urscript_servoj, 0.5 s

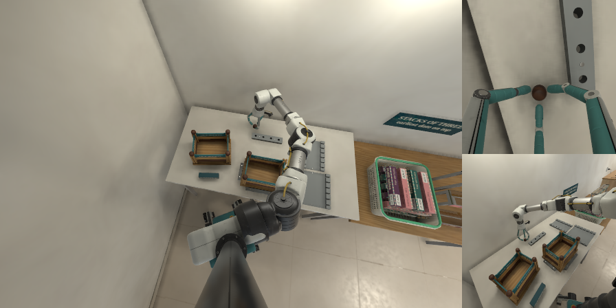R joints 61 47 -66 50 -106 79 72, 626 -427 27, 0 0 -100, -32 95 0, 36, tips 0 -24 199, 21 12 200, -21 13 199. Torso joints 454. Base. Camera 35 -30 1134, 36 -13 -92, -34 -94 0
servoj([1.0725, 0.8195, -1.1577, 0.8787, -1.8543, 1.3804, 1.2582])
rq_move(202)
set_thumb([0.000, -0.024, 0.199])
set_index([0.021, 0.012, 0.200])
set_middle([-0.021, 0.013, 0.199])
set_torso([0.454])
set_base([0.000, 0.000, 0.0000])

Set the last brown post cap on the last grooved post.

servoj([1.0600, 0.8065, -1.1591, 0.8555, -1.8553, 1.3622, 1.2476])
rq_move(237)
set_thumb([0.000, -0.017, 0.199])
set_index([0.013, 0.008, 0.199])
set_middle([-0.016, 0.009, 0.199])
set_base([0.000, 0.000, -0.0001])
